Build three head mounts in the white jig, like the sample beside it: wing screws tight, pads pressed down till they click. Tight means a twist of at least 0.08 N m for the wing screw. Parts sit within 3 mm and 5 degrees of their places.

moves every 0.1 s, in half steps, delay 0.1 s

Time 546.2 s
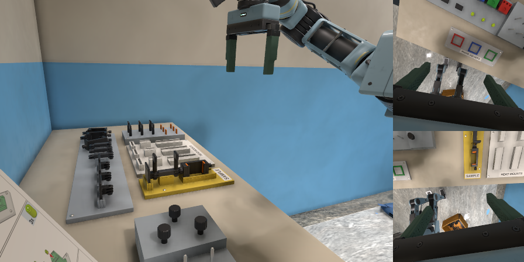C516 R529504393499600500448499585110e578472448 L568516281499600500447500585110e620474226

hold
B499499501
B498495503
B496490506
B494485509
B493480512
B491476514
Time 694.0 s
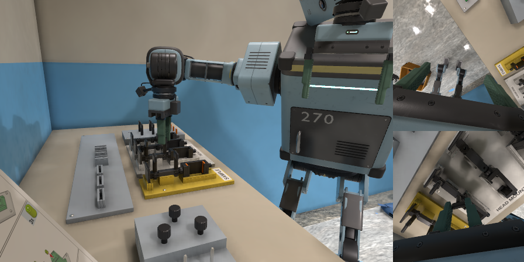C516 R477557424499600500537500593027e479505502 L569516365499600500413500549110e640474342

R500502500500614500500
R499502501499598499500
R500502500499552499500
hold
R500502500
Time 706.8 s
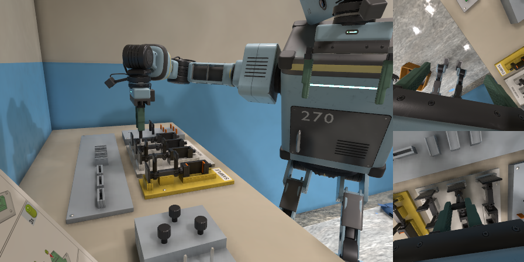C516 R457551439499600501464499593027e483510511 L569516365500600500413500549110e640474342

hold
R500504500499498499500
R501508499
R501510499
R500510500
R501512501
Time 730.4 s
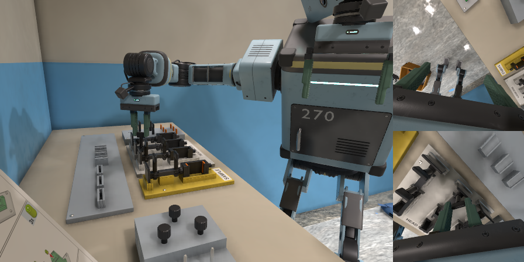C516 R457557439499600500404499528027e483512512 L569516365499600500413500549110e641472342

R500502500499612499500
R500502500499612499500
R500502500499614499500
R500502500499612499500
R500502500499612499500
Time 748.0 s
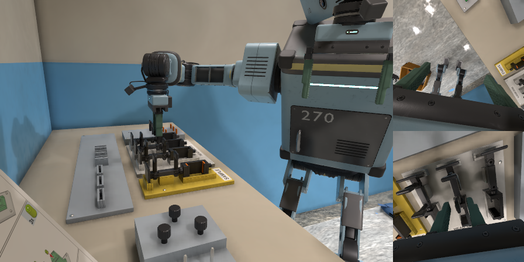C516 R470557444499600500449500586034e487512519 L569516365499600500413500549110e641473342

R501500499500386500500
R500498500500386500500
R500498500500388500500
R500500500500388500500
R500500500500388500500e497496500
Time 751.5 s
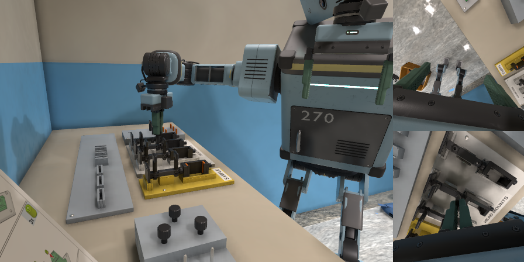C516 R470556444500600500553500585006e487512519 L569516365500600500413500549110e641473342

R500500500500614500500
R499502501500610500500
R501502501500578500500
R501500501500534500500
hold
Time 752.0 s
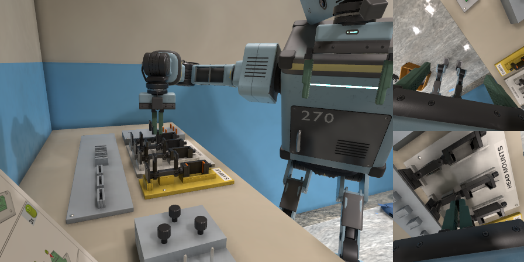C516 R470556444499600500599501511006e487513519 L569516365500600500413500549110e641473343

hold
R499502501500500500512
hold
R500500500
hold
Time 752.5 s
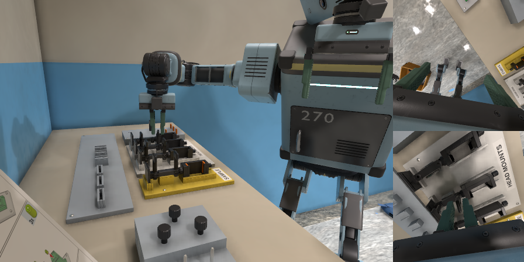C516 R470557444499600500599501511018e488513519 L569516365500600500413500549110e641473343

R500500500500484500516
R500500500500442500500e497492500
R500500500500406500500
R500500500500390500500
R500500500500388500500
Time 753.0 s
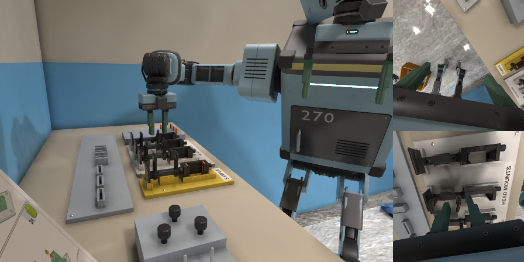C516 R470557444500600500575501566034e488512519 L569516365500600500413500549110e641473343

R500500500501388501500
R500500500501388501500
R500500500500388500500
R500500500500386500500e497494500
R500500500501386499500
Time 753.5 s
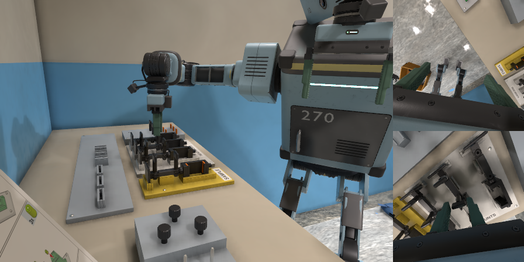C516 R470556444499600500489500599034e488513519 L569516365500600500413500549110e641473343

R500500500501388499500
R499500499500388500500
R500500500500388500500
R500500500500388500500
R500500500500388500500
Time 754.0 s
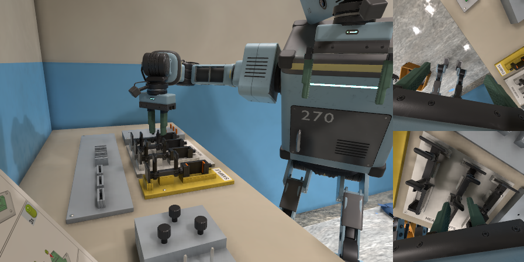C516 R470557444500600500407500537034e487513519 L569516365500600500413500549110e641473343

R500500500500388500500e499494501
R500500500500388500500
R500500500500388500500
R500500500500388500500
R500500500500388500500
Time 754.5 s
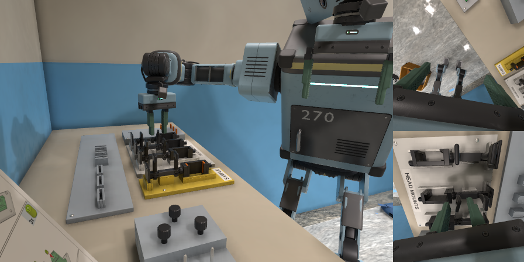C516 R470556444500600500423500436034e487512519 L569516365500600500413500549110e641473342

R500500500499388501500
R500500500499388501500
R500500500501402501466
R500500500501444501500e497494500
R500500500500482500500
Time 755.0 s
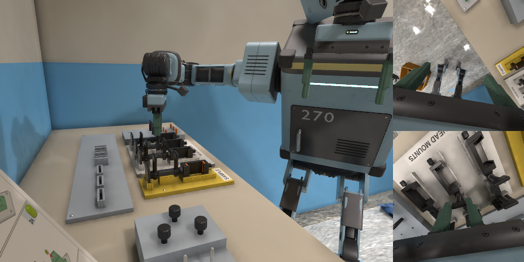C516 R470556444499600500509500400028e487513519 L569516365500600500413500549110e641473342

hold
R500500500500514500500
R500500500500558500500
R500500500500596500500
R500500500500610500500
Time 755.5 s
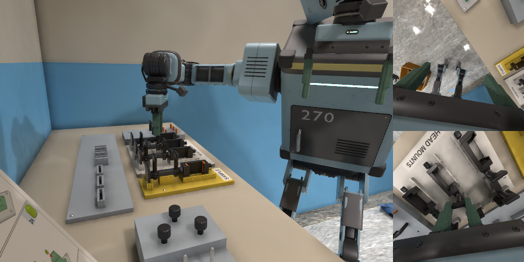C516 R470557444499600500482500402027e487512519 L569516365499600500413500549110e641473342

R500500500500612500500
R500500500500612500500
R500500500500612500500e499496501
R499500501500612500500
R500500500500614500500
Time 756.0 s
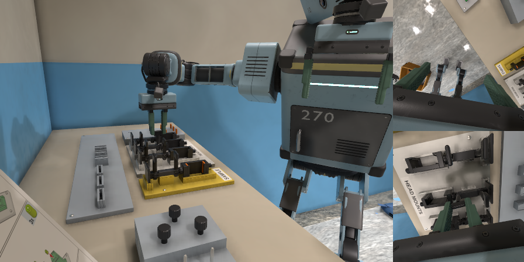C516 R470557444500600500405500468027e487513519 L569516365499600500413500549110e641473342

R500500500500614500500
R500500500500612500500
R500500500500612500500e501494501 Le499500501
R500500500500612500500
R500500500500612500500
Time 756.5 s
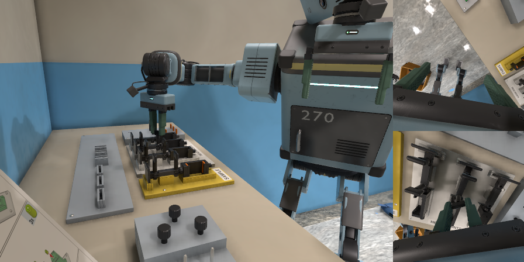C516 R470557444500600500426500568027e487512519 L569516365500600500413500549110e641473343

R500500500499612501500
R500500500499612501500
R500500500500614500500
R500500500500614500500
R500500500500612500500e499496501
